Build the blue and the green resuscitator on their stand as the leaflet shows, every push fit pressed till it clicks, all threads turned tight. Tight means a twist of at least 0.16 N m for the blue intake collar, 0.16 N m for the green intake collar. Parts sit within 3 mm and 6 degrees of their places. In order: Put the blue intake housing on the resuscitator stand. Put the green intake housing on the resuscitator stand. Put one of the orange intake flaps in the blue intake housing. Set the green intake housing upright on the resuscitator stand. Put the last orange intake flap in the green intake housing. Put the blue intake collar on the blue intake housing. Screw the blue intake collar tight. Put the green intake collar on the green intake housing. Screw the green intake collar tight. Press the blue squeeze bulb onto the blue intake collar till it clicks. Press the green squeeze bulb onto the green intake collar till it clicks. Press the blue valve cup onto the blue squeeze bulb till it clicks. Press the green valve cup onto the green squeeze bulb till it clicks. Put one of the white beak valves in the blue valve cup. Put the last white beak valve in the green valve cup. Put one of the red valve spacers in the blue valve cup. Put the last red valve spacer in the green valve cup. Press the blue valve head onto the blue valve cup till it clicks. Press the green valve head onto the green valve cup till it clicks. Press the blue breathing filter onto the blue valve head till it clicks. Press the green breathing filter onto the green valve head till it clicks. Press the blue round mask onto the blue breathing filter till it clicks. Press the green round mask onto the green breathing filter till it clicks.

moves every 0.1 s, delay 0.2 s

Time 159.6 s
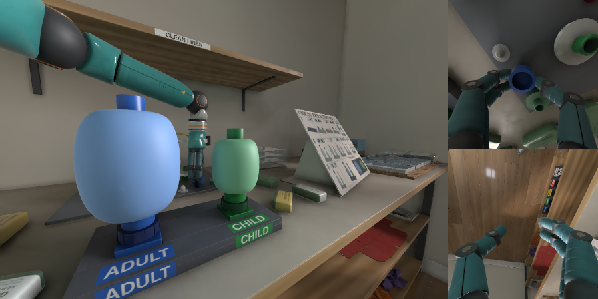C506 R609515289500600500433500574056t500463646i512536647m488536647e640452221 L485537369500600500503500600034t500525644i512474646m488475646e430460322

L502484499
L508472494500499500500
L515463489499498500500
L521460485499497500500e508479497
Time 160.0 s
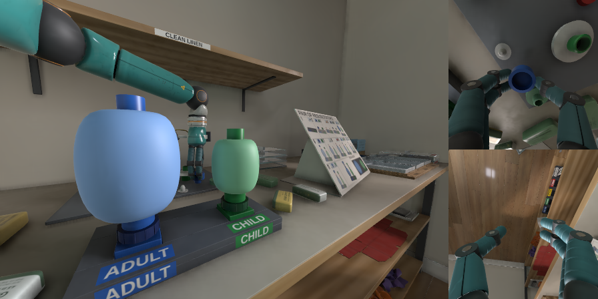C506 R609515289500600500433500574056t500463646i512536647m488536647e640452221 L485534369500600500503500600034t500525644i512474646m488475646e430459322

L525460481500496500500e509477496
L525460478500496500500e510478496
L524461475499496500500e509479495
L519461472499497500500
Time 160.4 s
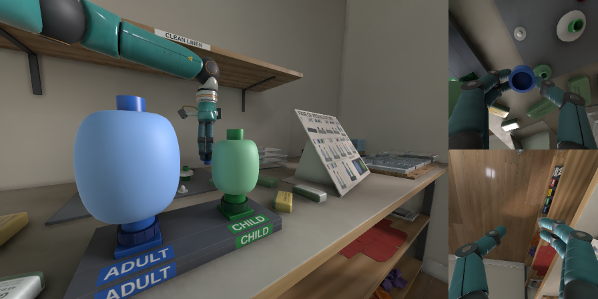C506 R609515289500600500433500574056t500463646i512536647m488536647e640453221 L495515362500600500498500600034t500525644i512474646m488475646e433450320

L513461469499497500500
L503464465499497500500
L495466462499497500500
L486470460499495499500
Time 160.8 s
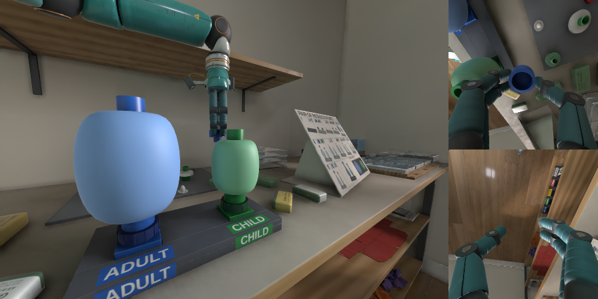C506 R609515289500600500433500574056t500463646i512536647m488536647e640453221 L502498349500600499493501600034t500525644i512474646m488475646e435441318

L480475460499493499500
L476479459499489500500e470486481
L474482458498483500500e470487479
L474485457498476500500
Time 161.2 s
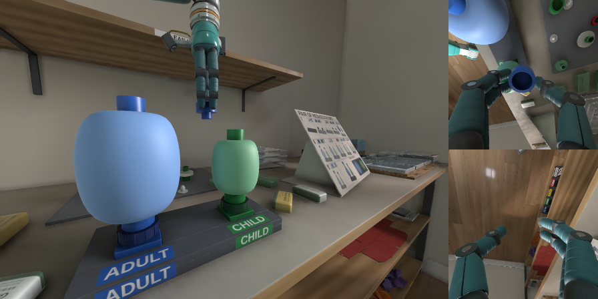C506 R609515289500600500433499574056t500463646i512536647m488536647e640453221 L495485331501600499484502599034t500525644i512474646m488475646e425434312

L475488458498474500500
L479491465498483499500
L484495474
L490498485498500500500
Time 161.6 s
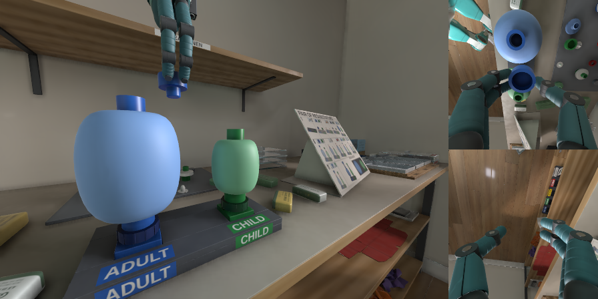C506 R609515289500600501433499574056t500463646i512536647m488536647e640453221 L484479313502600498452503588034t500525644i512474646m488475646e411430302

hold
hold
hold
L500500500
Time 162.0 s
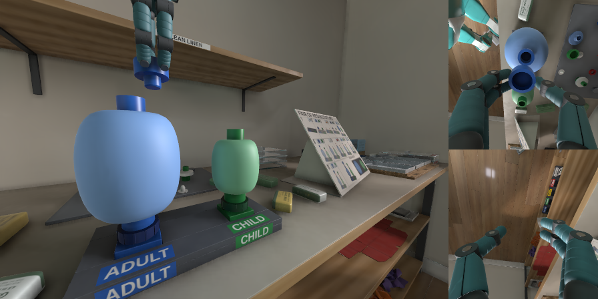C506 R609515289500600500433499574056t500463646i512536647m488536647e640453221 L480478307502600496451505587034t500525644i512474646m488475646e405430299

hold
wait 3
L490502496501500501500
L480504492502500502500
L483508493501500502500e487510496
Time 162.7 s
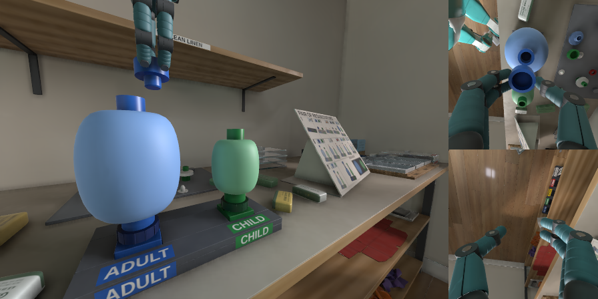C506 R609515289500600500433500574056t500463646i512536647m488536647e640453221 L480478307502600496451504587034t500525644i512474646m488475646e406430299

L492512497
L498513500500500501500
L500510500
L500505499
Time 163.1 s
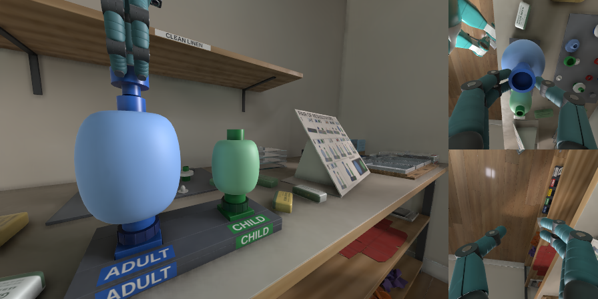C506 R609515289500600500433499574056t500463646i512536647m488536647e640453221 L474482305500600497451502587034t500525644i512474646m488475646e401434297

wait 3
L500500500
L500501500
L500504500
L500507500
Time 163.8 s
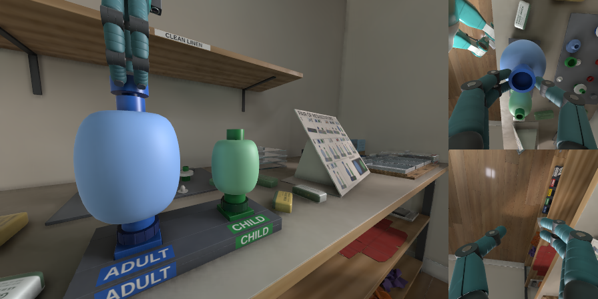C506 R609515289500600500433500574056t500463646i512536647m488536647e640453221 L474484304499600498451502587034t500525644i512474646m488475646e400434297

L500509501
L499511501
L499515500
L499517500
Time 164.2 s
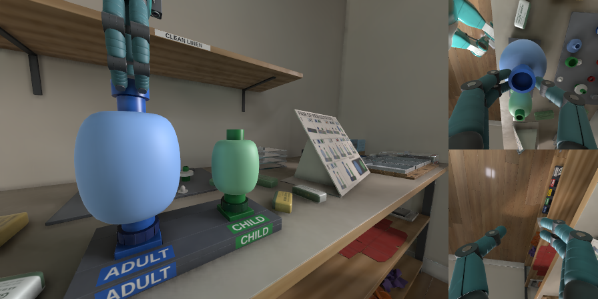C506 R609515289500600501433499574056t500463646i512536647m488536647e640453221 L474486305500600498451502587033t500525644i512474646m488475646e400435298

hold
L499516500
hold
hold
L499510500
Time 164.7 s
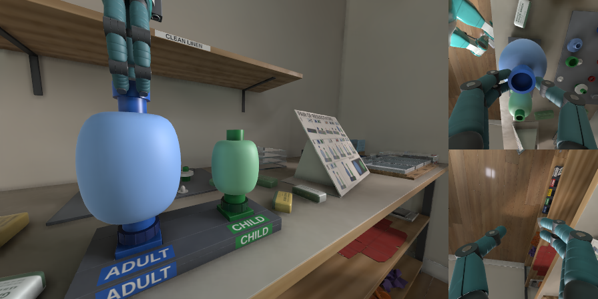C506 R609515289500600501433499574056t500463646i512536647m488536647e640453221 L474486305500600498451502587033t500525644i512474645m488475645e400435298

L499504500
L499500500
L499495500
L500495500
hold
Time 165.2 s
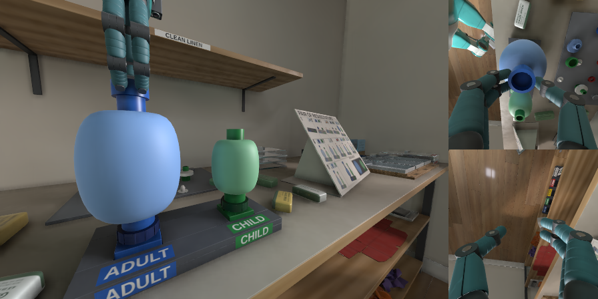C506 R609515289500600500433500574056t500463646i512536647m488536647e640453221 L474485304500600498451502587033t500525644i512473646m488475646e400435297

hold
hold
L500501500t500481494i500516496m500515496
L500503500t500499500i500501500m500501500
Lt500501500i500499500m500499500
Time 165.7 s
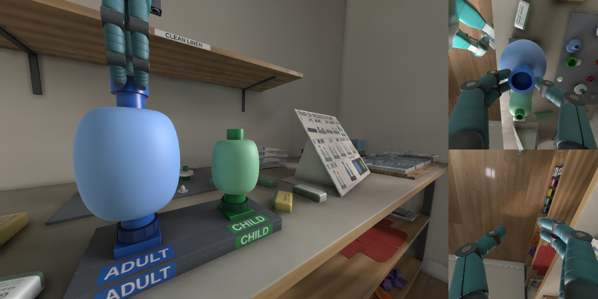C506 R609515289500600501433499574056t500463646i512536647m488536647e640452221 L474484304500600498451502587033t500525644i512473646m488475646e400435297

Lt500502500i500497500m500498500
Lt500503500i500497500m500497500
Lt500508500i500492500m500492500
Lt500511500i500492500m500490500
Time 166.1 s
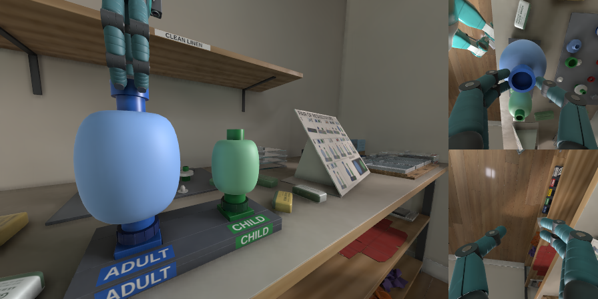C506 R609515289500600500433500574056t500463646i512536647m488536647e640453221 L474485304500600498451502587039t500528645i512470646m488472646e400435298

Lm500492500
Lt500505501
hold
hold
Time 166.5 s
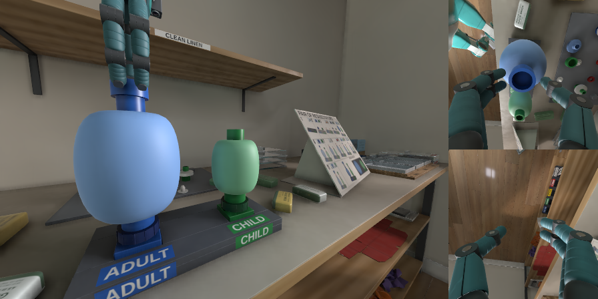C506 R609515289500600500433500574056t500463646i512536647m488536647e640453221 L474485304500600498451502587058t500538645i512463646m488463646e400435298

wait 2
L499487501500501500500
L497474504500502500500
L492472514500507500500e499494495
L485478525500513500500
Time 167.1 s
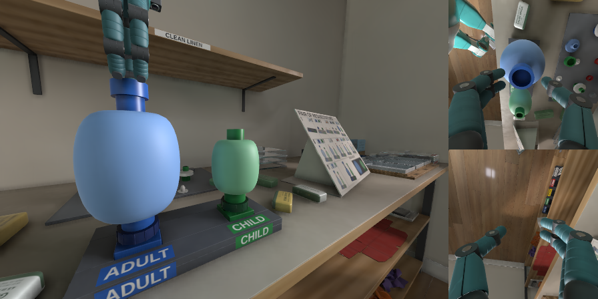C506 R609515289500600500433500574056t500463646i512536647m488536647e640453221 L474481305500600498452502588060t500539646i512462646m488462646e400435297

L478492533500516500500
L474507536501516500500
L473523531501515500500
L474534524501515500500
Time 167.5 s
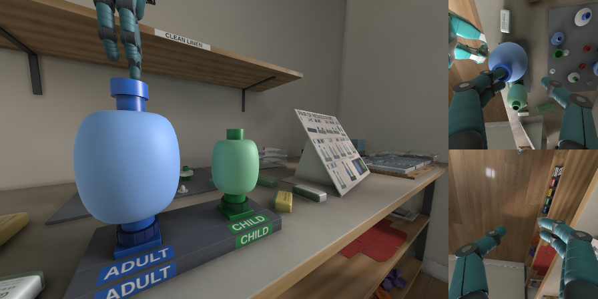C506 R609515289500600501433499574056t500463646i512536647m488536647e640452221 L466475317500600498470502595060t500539646i512462646m488462646e398435296

L477541517501514500500
L480544513501513500500
L484544514501512500500
L487544517501510500500
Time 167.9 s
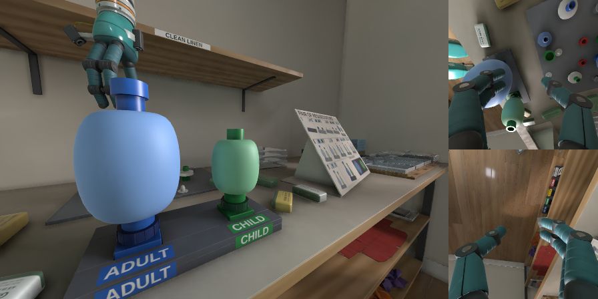C506 R609515289500600501433499574056t500463646i512536647m488536647e640452221 L455490327500600498491502600060t500539646i512462646m488462646e391443293

L492544523501507500500e501507505
L496542527501504500500e507505511
L500538531
L503534533
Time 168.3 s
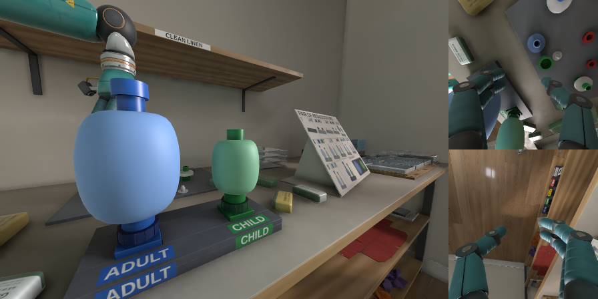C506 R609515289500600501433499574056t500463646i512536647m488536647e640453221 L451510335500600499505501600060t500539646i512462646m488462646e389448292

L505527530501498500500
L505519523
L503509513
L501503504500499500500
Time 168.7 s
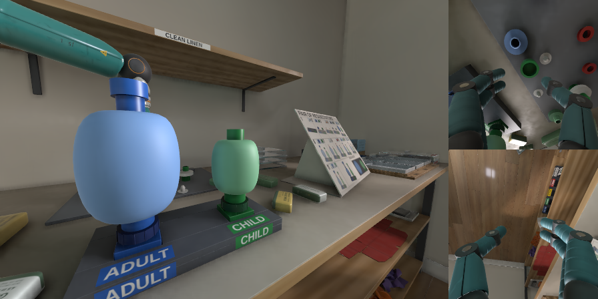C506 R609515289500600500433500574056t500463646i512536647m488536647e640453221 L452524349500600499504501600060t500539646i512462646m488462646e395451300

hold
hold
hold
hold
hold
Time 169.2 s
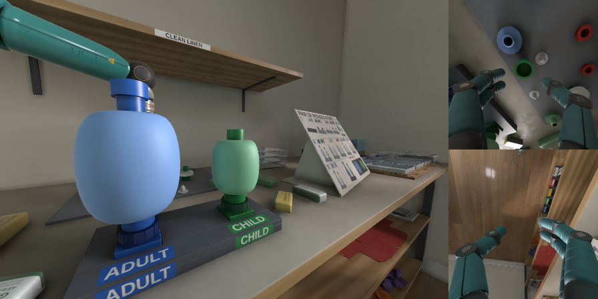C506 R609515289500600500433500574056t500463646i512536647m488536647e640453221 L452525351500600499503501600060t500539646i512462646m488462646e397452303

L499510501t500495500i500505500m500505500
L499520502
L499523502t500495500i500505500m500505500
L499520501t500495499i500504500m500503500
L499515500t500483496i500513498m500513498
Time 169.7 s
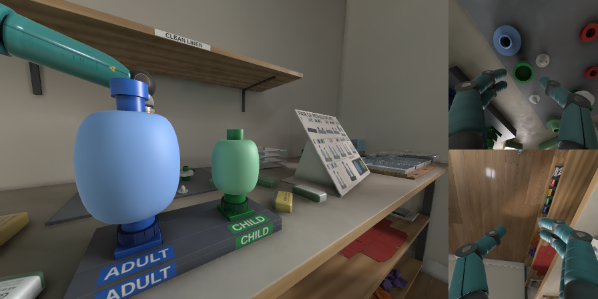C506 R609515289500600500433500574056t500463646i512536647m488536647e640453221 L452531351500600499503501600052t500535646i512466646m488466646e397454304

L500511500t500495500i500505500m500505500
L500507500t500497501i500504501m500504501
Lt500492499i500507499m500506499
L500502500t500477492i500518495m500517495
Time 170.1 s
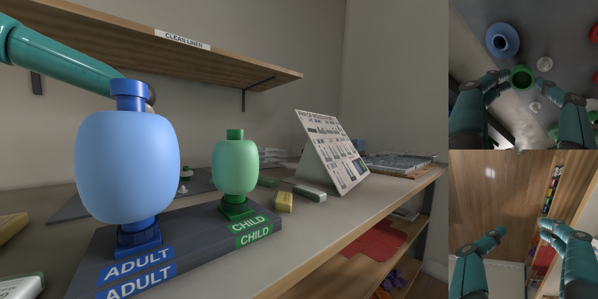C506 R609515289500600501433499574056t500463646i512536647m488536647e640453221 L452536351500600499503500600039t500528645i512472646m488472646e398456305

Lt500465483i500528490m500527490
Lt500465482i500528489m500527490
Lt500465482i500530488m500528489
Lt500468485i500529490m500527491
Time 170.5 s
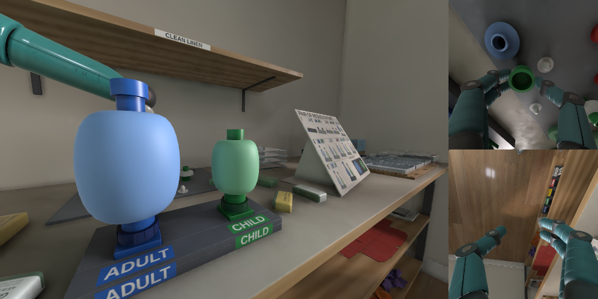C506 R609515289500600500433500574056t500463646i512536647m488536647e640453221 L452537351500600499503501600034t500525644i512473646m488474646e398456305

Lt500473489i500524492m500522493
L500499500t500476491i500522493m500520494
L500493499
L500484498500501500500t500475490
L501472491500502500500e495488492
L501462483500504500500e491485487
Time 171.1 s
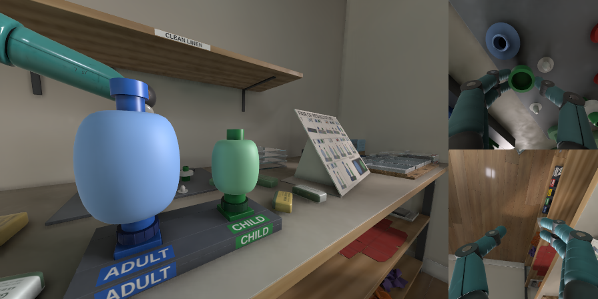C506 R609515289500600500433500574056t500463646i512536647m488536647e640453221 L452536351500600499503501600034t500525644i512473646m488474646e398456305

L501458475500506500500e488485483
L501457471499507500500t500473489i500524492m500521493
L502457469499507500500t500470487i500526491m500524492
L503458469499507500500t500467484i500529489m500527490
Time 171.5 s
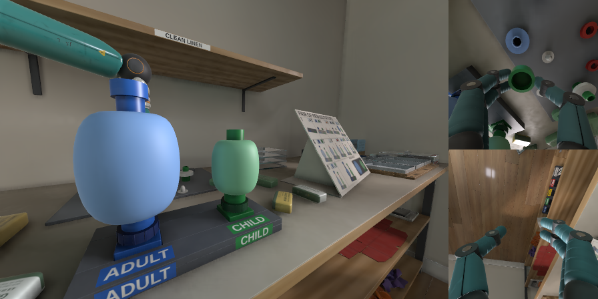C506 R609515289500600500433500574056t500463646i512536647m488536647e640453221 L452521344500600500509500600034t500525644i512473646m488474646e394450299

L503458468499506500500t500465482i500530488m500528489
L504458468499506500500m500528490
L505459468499505500500
L507459468499503500500
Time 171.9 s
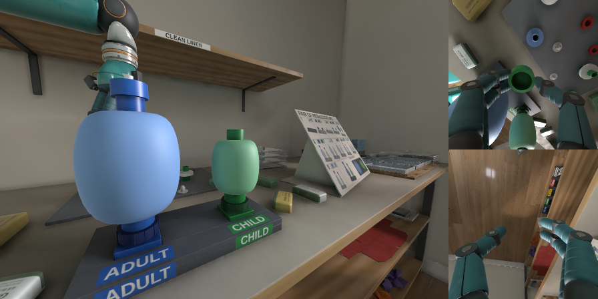C506 R609515289500600500433500574056t500463646i512536647m488536647e640453221 L453502330500600499519501598034t500525644i512473646m488474646e389446292

L510459469
L513459469499499500500e508485501
L519461471499495500500e514481505
L526464474499491500500e521479511
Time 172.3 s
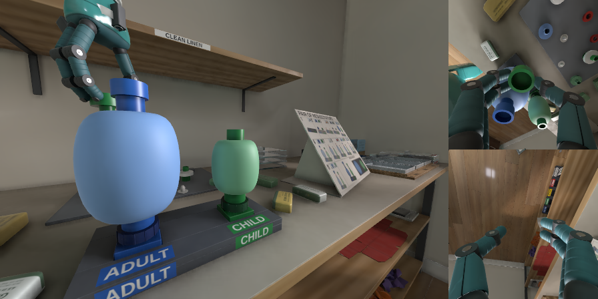C506 R609515289500600500433500574056t500463646i512536647m488536647e640453221 L456483316500600499524501597034t500524644i512473646m488474646e389442289

L536470480498487500500e529476516
L544477486498485500500e537474518
L549483491499488500500t500468485i500529489m500527490e542475518
L551488496499492500500t500473489i500525492m500522493e545478517
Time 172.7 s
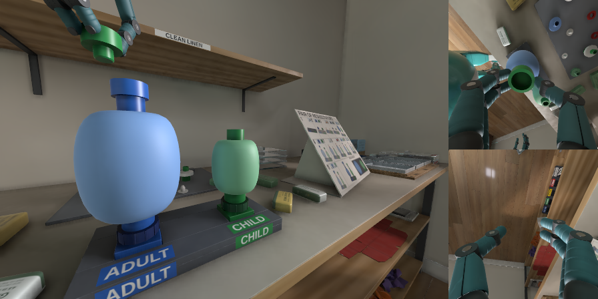C506 R609515289500600501433500574056t500463646i512536647m488536647e640453221 L468467305500600498512502599034t500524644i512473646m488474646e398433294

L552493500t500476491i500523493m500520494e546482516
L552499504e546487515
L549508511500501499500t500473489i500524492m500522493e544494515
L545517518500502499500t500470487i500527491m500524492e540502515
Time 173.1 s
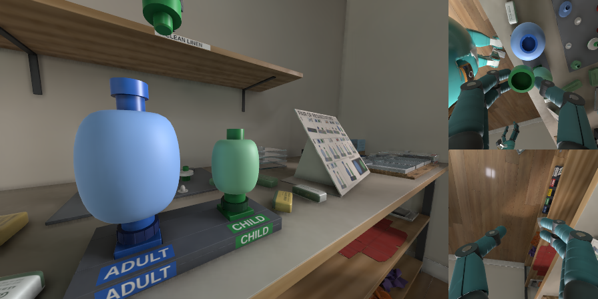C506 R609515289500600500433500574056t500463646i512536647m488536647e640453221 L490462302499600497499503600034t500525644i512473646m488474646e418423301

L537526524500502499500t500467484i500529489m500527490e533509515
L529533528t500465483i500531488m500528490e526514515
L522536530500501500500e520517515
L516538530e516519514
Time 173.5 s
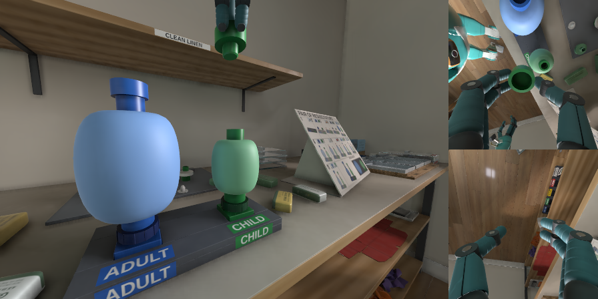C506 R609515289500600500433500574056t500463646i512536647m488536647e640453221 L510469309499600496501504600034t500525644i512473646m488474646e436423308

L511533526500500499500e510517511
L507525519
L503513510t500468484i500529489m500526490
L501505504t500473489i500524492m500521493
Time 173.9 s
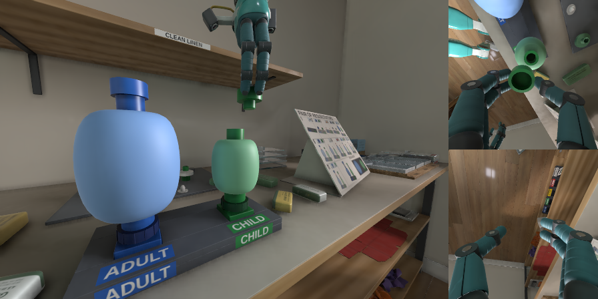C506 R609515289500600500433500574056t500463646i512536647m488536647e640452221 L518484322499600495501505600034t500525644i512473646m488474646e444430314

L500500501t500475490i500522493m500520494
hold
hold
hold
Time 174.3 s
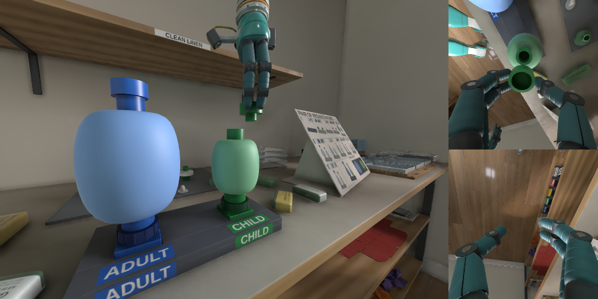C506 R609515289500600501433499574056t500463646i512536647m488536647e640453221 L519488325500600495501505600034t500525644i512473646m488474646e445432315

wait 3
L488501500501500501500
L477503500502500501500
L481508500
L491512500
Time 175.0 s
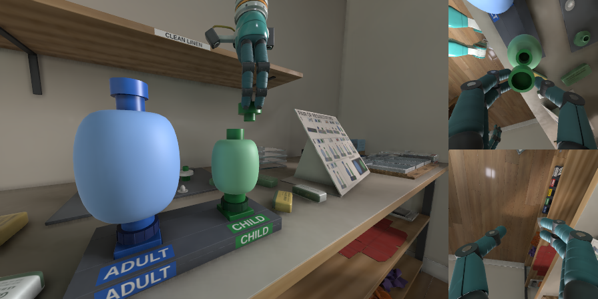C506 R609515289500600500433499574056t500463646i512536647m488536647e640452221 L516488325499600496501504600034t500525644i512473646m488474646e443432315

L498512500
L500510501
L500506500
hold
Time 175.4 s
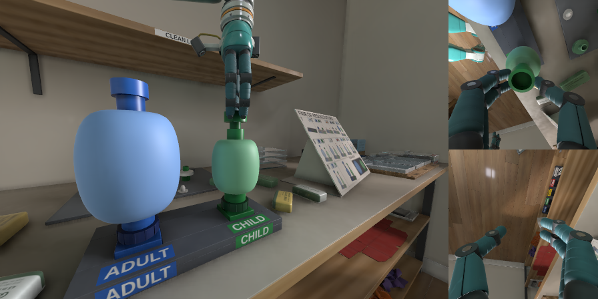C506 R609515289500600500433499574056t500463646i512536647m488536647e640452221 L511492325499600497501503600034t500525644i512473646m488474646e438434315

hold
L500500500
L500501500
L500504500
L500507500
